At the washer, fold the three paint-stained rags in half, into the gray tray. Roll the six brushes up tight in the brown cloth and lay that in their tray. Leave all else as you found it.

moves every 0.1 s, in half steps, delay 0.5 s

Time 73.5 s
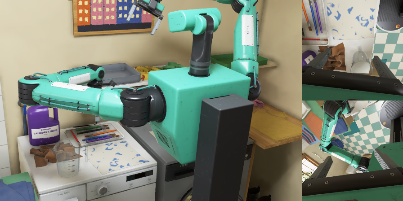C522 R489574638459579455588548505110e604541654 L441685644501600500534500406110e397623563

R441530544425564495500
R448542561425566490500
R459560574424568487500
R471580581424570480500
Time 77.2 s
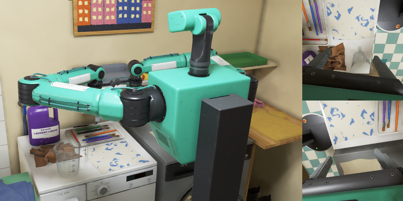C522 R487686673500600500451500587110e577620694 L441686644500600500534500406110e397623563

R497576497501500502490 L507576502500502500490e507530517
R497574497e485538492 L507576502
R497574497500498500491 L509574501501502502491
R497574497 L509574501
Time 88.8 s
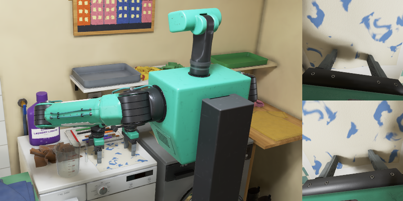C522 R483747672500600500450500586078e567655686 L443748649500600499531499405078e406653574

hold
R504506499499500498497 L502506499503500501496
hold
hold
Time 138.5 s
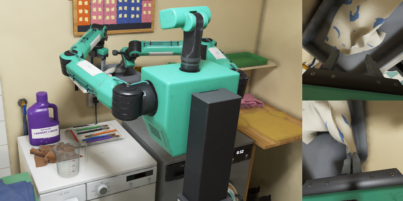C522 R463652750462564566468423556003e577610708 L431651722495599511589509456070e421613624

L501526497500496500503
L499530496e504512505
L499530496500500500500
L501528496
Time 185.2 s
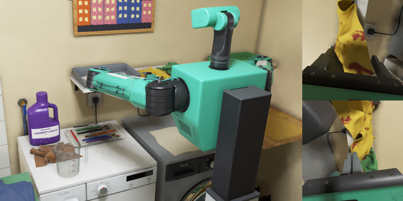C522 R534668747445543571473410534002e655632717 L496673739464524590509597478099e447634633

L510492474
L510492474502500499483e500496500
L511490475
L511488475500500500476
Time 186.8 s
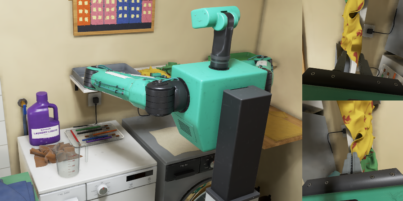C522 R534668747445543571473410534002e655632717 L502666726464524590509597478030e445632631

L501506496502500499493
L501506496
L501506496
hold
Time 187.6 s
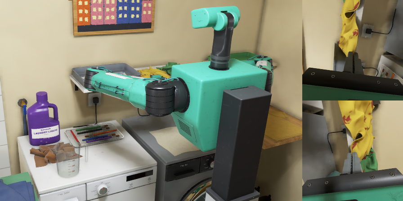C522 R534668747445543571473410534002e655632717 L503669725464524590509597478002e445633631

R499492496498500501500 L499492496497502499500
R501484496496498501500 L501484496495502497500
R503470491496496499500 L502470493490500495500e496468499
R506460487494494500500 L504458492487500494500
R510450484490494501500e520462496 L503448491482502491500
R511444482487492500500 L505442490482502489500
R508442480487492500500 L505438488482500489500
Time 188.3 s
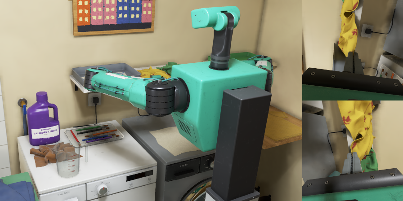C522 R534668747445544571474410535002e655632717 L503669725464525590510597477002e445633631

R508442480487492500500 L504438486482500489500
R506440479485494500500 L501438483482500491500
R505438477485494500500 L500438479484500490500e494456489
R505438477487494500500 L499440477486498490500e497458490
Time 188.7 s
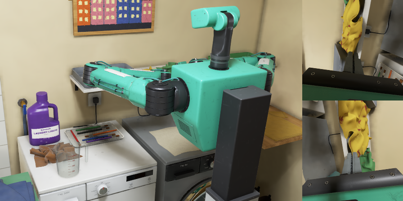C522 R535661745442547567473412538002e659626716 L504661725467535588514594468002e443626630

R505438475487494500500 L499440477489498491500
R505436475488494502500 L499440477489498493500
R505436477488494502500 L496438476487498492500
R505438477487494500500 L496438476487498492500
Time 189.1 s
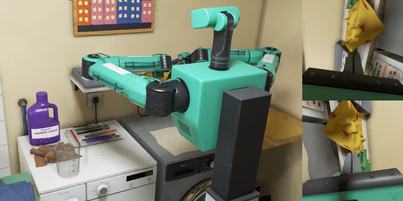C522 R537648742439553558471416546002e663619714 L505648722470548582521587456002e442617629

R503438476487494500500e501470496 L496440474489498491500
R498440475488494502500e497472497 L491442473489498493500
R496444474485492500500e491474499 L486444471489500493500
R493446473485492500500 L481448468491500492500
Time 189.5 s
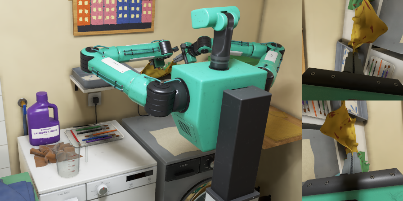C522 R538635737436558550469420552002e666612712 L505636718473557577527582449002e442608627

R490444474488492502500 L474448466491502492500
R487448473488494502500 L472448465491502492500
R487448473488494502500 L472450465492502494500
R490454474490494501500 L478454469494500494500
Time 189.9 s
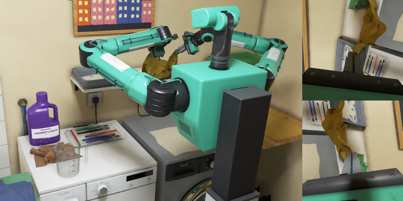C522 R539622733433561542467425558002e666606711 L504623713476566571532575442002e441601624

R493460477490494501500 L481462474494500496500e491484478
R495470485492496501500 L488472481495500497500
R497482490 L491480486497500497500
R498492494
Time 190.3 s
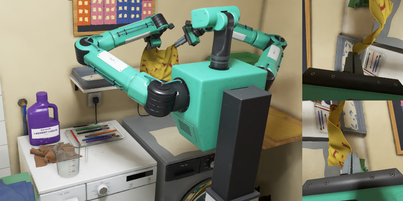C522 R537611728431564532465431563002e664602711 L499612707480572567536569437002e438597618

hold
R499498496500498500500
L501498496
hold
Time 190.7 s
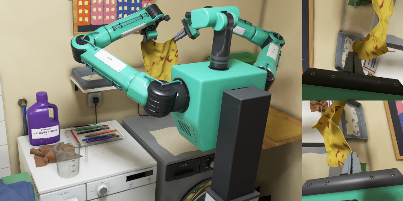C522 R535603724429566524463435566002e661599712 L495604702483575564537565434002e436593614

R501498496
hold
hold
R501498496
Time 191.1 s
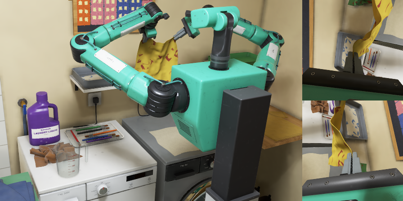C522 R535602724429566524462435566002e661599712 L495603701484576564538564433002e436593613

hold
hold
hold
hold
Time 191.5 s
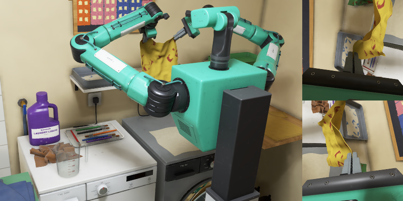C522 R535602724429566524462435566002e661599712 L495603701484575564538564433002e436593613

hold
hold
hold
hold
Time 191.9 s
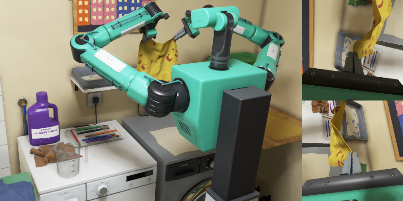C522 R535602723429566524462435566002e661599712 L495603701484575564538564433002e436593613

hold
hold
hold
hold
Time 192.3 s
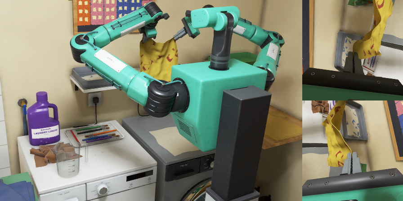C522 R535602723429566524462435566002e661599712 L495603701484575564538564433002e436593613

hold
hold
hold
hold
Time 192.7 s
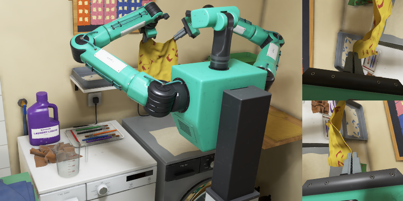C522 R535602723429566524462435566002e661599712 L495603701484575564538564433002e436593613

hold
hold
hold
hold
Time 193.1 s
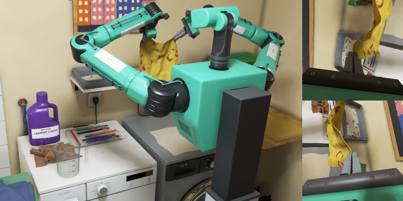C522 R535602723429566524462435566002e661599712 L495603701484575564538564433002e436593613

hold
hold
hold
hold
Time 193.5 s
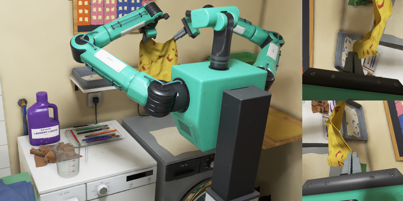C522 R535602723429566524462435566002e661599712 L495603701484575564538564433002e436593613

hold
hold
hold
hold
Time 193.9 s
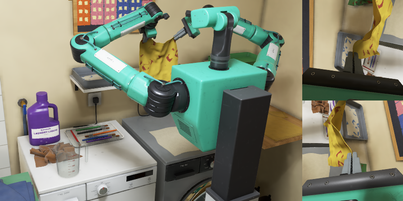C522 R535602723429566524462435566002e661599712 L495603701484575564538564433002e436593613

hold
hold
hold
hold
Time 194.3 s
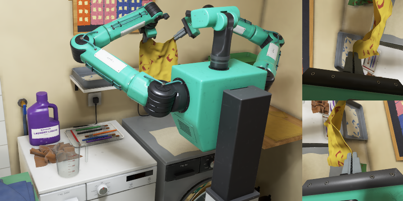C522 R535602723429566524462435566002e661599712 L495603701484575564538564433002e436593613

hold
hold
hold
hold
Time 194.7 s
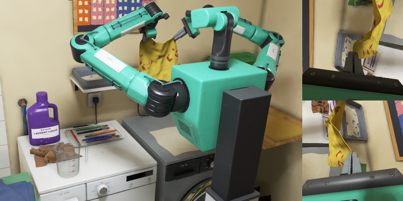C522 R535602723429566524462435566002e661599712 L495603701484575564538564433002e436593613

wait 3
L496498495
L493498492
L491498490
L489498491
L489498491
L491498490
L491498490
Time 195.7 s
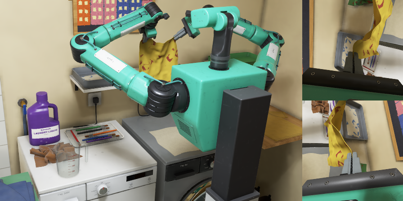C522 R535602724429566524462435566002e661599712 L494603701484575564538564433002e435593613

L491500490
L491500490
L489498491
L489498491
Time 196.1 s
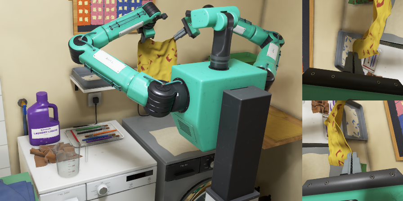C522 R535602723429566524462435566002e661599712 L492603700484575564538564433002e434594611

L491498490
L491498490
L491498490
L491498490
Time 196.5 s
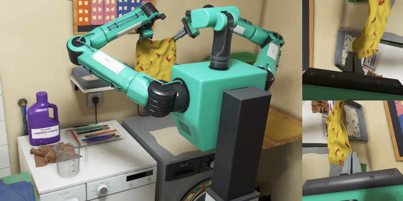C522 R535602723429566524462435566002e661599712 L490603699484575564538564434002e433595609

L491498490
L489498491
R501498497 L489498491
R501498497 L504498499
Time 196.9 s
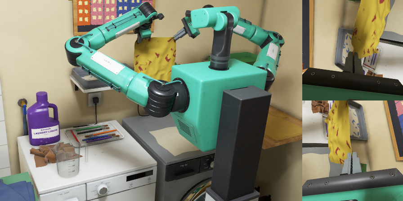C522 R535602723429566524462435566002e661599712 L488603697484575564538564434002e431595607

hold
hold
hold
hold
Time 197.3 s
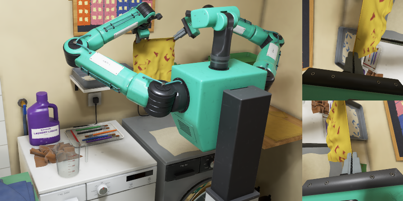C522 R535602723429566523462435566002e661599712 L486603696484575564538564434002e430596605

hold
hold
hold
hold
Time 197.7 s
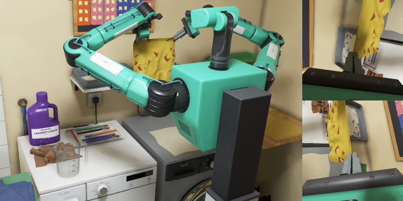C522 R535602724429566523462436566002e661599712 L486603696484575564538564433002e430596606

hold
hold
hold
hold
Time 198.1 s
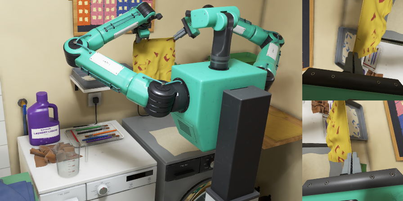C522 R535602723429566524462435566002e661599712 L486603696484575564538564433002e430596606

hold
hold
hold
hold
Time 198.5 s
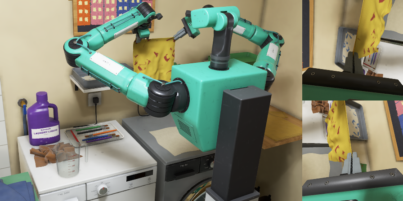C522 R535602723429566523462436566002e661599712 L486603696484575564538564433002e430596606

hold
hold
R494496496 L494498496
R487494494 L487494494
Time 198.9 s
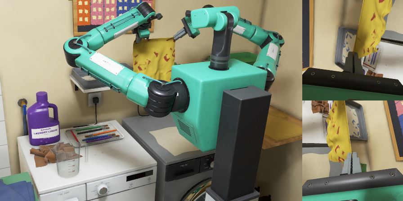C522 R535602723429566523462436566002e661599712 L486603696484575564538564433002e430596606

R477492493501502497500 L477490493
R465488490503504497500 L465488490501500502500
R454484487505504496500 L454486487
R446482488505504496500 L445482486
R441482487505504496500 L441480487503500501500
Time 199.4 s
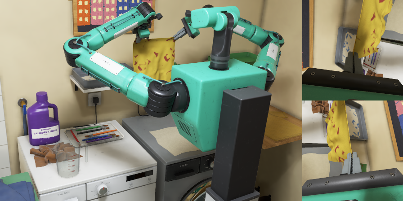C522 R535602723429566523462436566002e660599712 L486603696484575564538564433002e430596606

R441482485503506497500e434464502 L441478487
R441480485503506497500 L441478487503500501500
R443480487505504496500 L443478487
R444484491506504498500 L444482491503500501500
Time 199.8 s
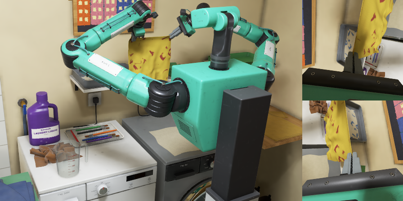C522 R528600722430567526462435566002e653595714 L479601695483575564537565434002e428597601

R446486494 L446486496
R451490499502502499500 L452490501501500502500e494502481
R455494504502502499500 L455492504501500502500
R458496507 L459494505503500501500
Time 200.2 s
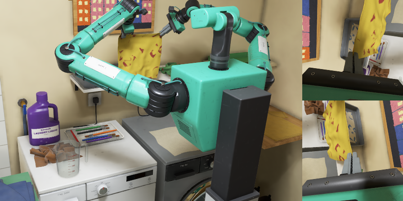C522 R515596720433568530463434565002e639588714 L467597693483574565537566434002e424599594

R461498508503500501500 L461498508503500501500
R461500508 L459500511
R461500510e461498496 L459500511501498502500
R461500510503500501500e463498495 L461500510503498501500
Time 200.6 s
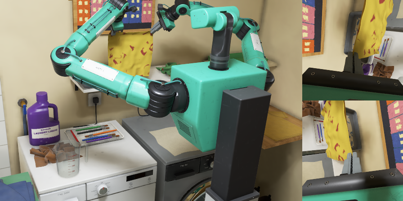C522 R503594719435568534463433564002e626584714 L455594692483573566536567435002e422600589

R463498510e461500496 L463498510503500501500
R465500509 L465500509
R468502510501500502500 L468502512501500502500
R473506513 L473504515503500501500
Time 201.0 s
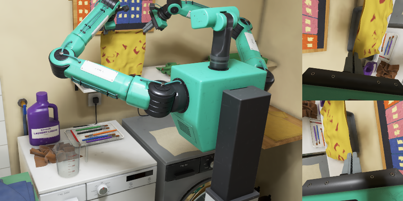C522 R493594721435568535463432563002e617583713 L445594694482572567536568436002e421602586

R480508515503500501500 L480506515503500501500
R486510515 L483508514
R488510514 L488510514501500502500
R490510514501500502500 L490510514
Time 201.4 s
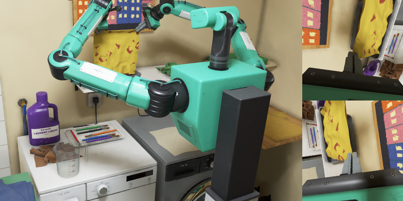C522 R484594724435567536463431563002e609583712 L436594697482572567536569437002e420603585

R490510514 L492510513
R493510511501500502500 L494508513503500501500
R495506510 L495506510
R498502507 L497504505
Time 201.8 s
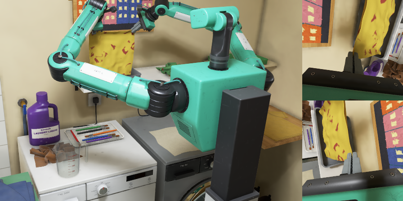C522 R479596727435566536464430562002e604584712 L430596700481571568535570438002e420605586

R501500502 L501502502
R502500499 L503498501
hold
hold
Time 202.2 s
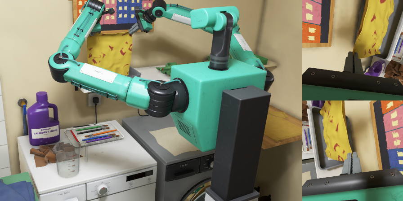C522 R476599730434566536464430562002e602587712 L428599703481570569535571438002e420606587

hold
hold
R506498498
R508498499 L508498498
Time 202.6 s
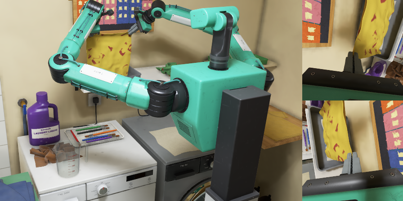C522 R474600731434565537464430561002e601587712 L427600704481570569535571438002e420607588

hold
R506498500
hold
hold
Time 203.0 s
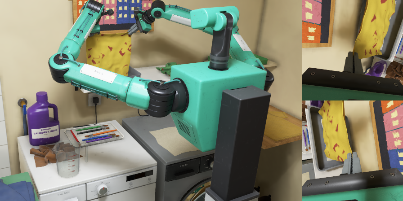C522 R474600731434565537464430562002e601587712 L427600704481570569535571438002e420607588

L504496499
hold
hold
R504500501 L504500501
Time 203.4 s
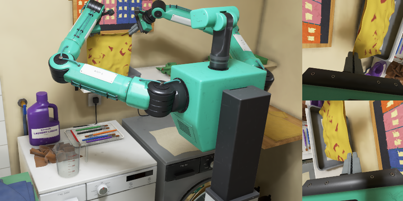C522 R475600731434565537464430562002e602587713 L427600704481570569534571438002e420607588

R503502503503500501500 L503502503
R500506506 L500508506
R498510507 L498510507
R499512509501502502500 L499512509
R499514511503502501500e494508502 L499512509503500501500
R497512511e494506500 L499514511
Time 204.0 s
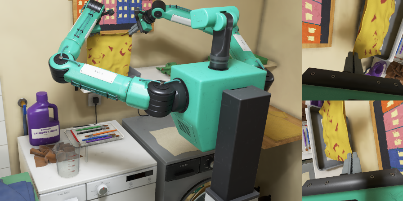C522 R475600732434565537465429561002e602588713 L427600705481570569535571438002e420607588

R497512511e492508501 L497514511
R497514511501500502500 L495512512
R496512514 L495512512502498499500
R497512516 L496512514
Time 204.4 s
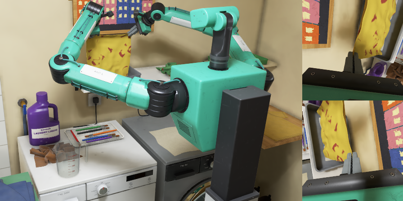C522 R474603734433564538466428561002e601589713 L426603707481569569535571439002e420608589

R496512514502500499500 L496512514501500502500
R495514512 L496512514
R494512514 L496512514503500501500
R494512514501500502500 L496512514
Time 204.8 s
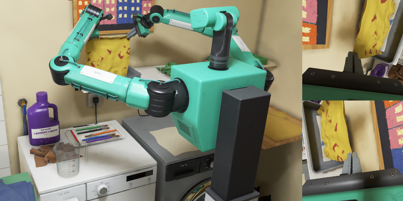C522 R472606736433564539466428560002e601590713 L424606709480569570534572439002e420610590

R495512512 L494512514
R496514514 L494512514e504504513
R495514516503502501500 L494514514e504502513
R495516516 L494516514
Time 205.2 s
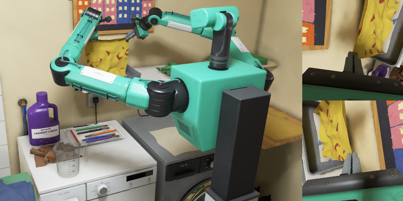C522 R471609740433563539466427559002e599592714 L423609713480568570534572440002e421611591

R493516517 L493518517503500501500
R493518519501500502500 L493518519
R493520519 L493518519
R493522519503500501500 L493520519501500502500
